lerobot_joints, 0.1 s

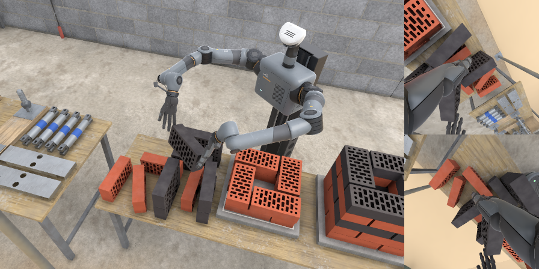R joints 74 60 -65 67 -73 56 -32, 748 -140 458, 65 72 -23, -13 -19 -97, 28, tips 58 103 74, 33 143 96, 6 153 101, -23 154 83. L joints 97 60 -102 73 -51 39 -30, 745 89 460, 68 -70 -22, 12 -19 97, 28, tips 58 -103 74, 33 -142 97, 6 -153 101, -22 -148 92. Torso joints 637. Base. Camera 1228 795 1455, -42 -55 -72, -82 57 5
{"right_j1.pos": 74.1, "right_j2.pos": 59.8, "right_j3.pos": -64.9, "right_j4.pos": 67.5, "right_j5.pos": -72.6, "right_j6.pos": 55.8, "right_j7.pos": -31.8, "right_grip.pos": 30, "right_thumb_x.pos": 58.1, "right_thumb_y.pos": 103.0, "right_thumb_z.pos": 73.6, "right_index_x.pos": 33.4, "right_index_y.pos": 143.1, "right_index_z.pos": 96.4, "right_middle_x.pos": 5.6, "right_middle_y.pos": 152.6, "right_middle_z.pos": 101.0, "right_ring_x.pos": -23.1, "right_ring_y.pos": 153.9, "right_ring_z.pos": 82.6, "left_j1.pos": 97.0, "left_j2.pos": 60.0, "left_j3.pos": -101.7, "left_j4.pos": 73.0, "left_j5.pos": -50.7, "left_j6.pos": 38.5, "left_j7.pos": -29.6, "left_grip.pos": 29, "left_thumb_x.pos": 58.0, "left_thumb_y.pos": -103.0, "left_thumb_z.pos": 73.9, "left_index_x.pos": 33.3, "left_index_y.pos": -142.5, "left_index_z.pos": 96.6, "left_middle_x.pos": 5.6, "left_middle_y.pos": -153.1, "left_middle_z.pos": 101.5, "left_ring_x.pos": -22.4, "left_ring_y.pos": -148.4, "left_ring_z.pos": 91.8, "t1.pos": 637.5, "forward.pos": 0.0, "left.pos": 0.0, "turn_left.pos": 0.0}

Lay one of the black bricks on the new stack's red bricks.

{"right_j1.pos": 73.5, "right_j2.pos": 59.1, "right_j3.pos": -63.8, "right_j4.pos": 69.6, "right_j5.pos": -71.0, "right_j6.pos": 52.1, "right_j7.pos": -25.4, "right_grip.pos": 30, "right_thumb_x.pos": 58.2, "right_thumb_y.pos": 102.9, "right_thumb_z.pos": 73.6, "right_index_x.pos": 33.3, "right_index_y.pos": 143.1, "right_index_z.pos": 96.5, "right_middle_x.pos": 5.6, "right_middle_y.pos": 152.3, "right_middle_z.pos": 101.5, "right_ring_x.pos": -19.5, "right_ring_y.pos": 119.6, "right_ring_z.pos": 115.8, "left_j1.pos": 96.5, "left_j2.pos": 60.3, "left_j3.pos": -100.3, "left_j4.pos": 75.2, "left_j5.pos": -48.3, "left_j6.pos": 35.2, "left_j7.pos": -25.3, "left_grip.pos": 29, "left_thumb_x.pos": 58.0, "left_thumb_y.pos": -102.9, "left_thumb_z.pos": 74.0, "left_index_x.pos": 32.9, "left_index_y.pos": -142.2, "left_index_z.pos": 97.0, "left_middle_x.pos": 5.6, "left_middle_y.pos": -152.5, "left_middle_z.pos": 101.3, "left_ring_x.pos": -18.4, "left_ring_y.pos": -115.4, "left_ring_z.pos": 118.8, "t1.pos": 638.2, "forward.pos": -4.0, "left.pos": -0.1, "turn_left.pos": 4.5}
